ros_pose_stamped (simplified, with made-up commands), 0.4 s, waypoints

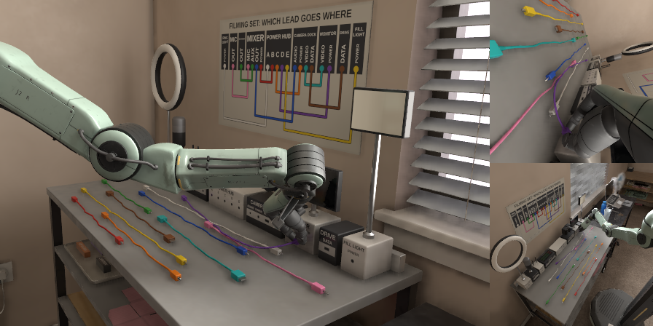R 738 -238 843, 55 10 -83, -17 98 0, 0, tips 19 43 148, 22 69 150, 8 54 76, -14 52 68. Base. Camera 210 -1006 1217, 44 87 -22, 89 -45 3
pose: {position: {x: 0.7381, y: -0.2378, z: 0.8434}, orientation: {x: -0.083, y: 0.953, z: 0.028, w: 0.290}}
gripper: {position: 0.0000}
thumb: {thumb_x: 0.0192, thumb_y: 0.0431, thumb_z: 0.1481}
index: {index_x: 0.0217, index_y: 0.0690, index_z: 0.1495}
middle: {middle_x: 0.0084, middle_y: 0.0543, middle_z: 0.0759}
ring: {ring_x: -0.0142, ring_y: 0.0515, ring_z: 0.0676}
base: {forward: 0.0000, left: 0.0000, turn_left: 0.000}

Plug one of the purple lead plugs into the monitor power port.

pose: {position: {x: 0.7468, y: -0.2367, z: 0.8435}, orientation: {x: -0.078, y: 0.953, z: 0.025, w: 0.291}}
gripper: {position: 0.0001}
thumb: {thumb_x: 0.0214, thumb_y: 0.0700, thumb_z: 0.1371}
index: {index_x: 0.0266, index_y: 0.0423, index_z: 0.1377}
middle: {middle_x: 0.0084, middle_y: 0.0543, middle_z: 0.0754}
ring: {ring_x: -0.0142, ring_y: 0.0516, ring_z: 0.0671}
base: {forward: 0.0001, left: 0.0000, turn_left: 0.000}
